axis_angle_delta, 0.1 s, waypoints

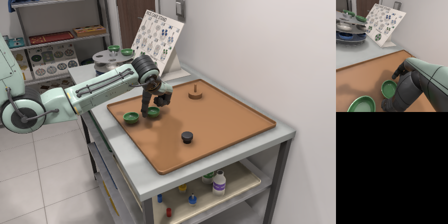R 566 -24 40, -4 26 -96, 98 18 1, 45, tips 20 12 149, 19 101 150, 8 52 89, -13 48 80. Base. Camera -34 -709 562, 61 61 -51, 69 -72 -3

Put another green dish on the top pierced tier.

position: 0.0 0.0 -0.5; rotation: -0.71 -0.25 -0.66 1.0; gripper: 2.9; thumb: 0.0 0.9 0.0; index: 0.0 -1.0 0.0; middle: 0.0 0.0 0.0; ring: 0.0 0.0 -0.1
base: 0.0 0.0 0.0
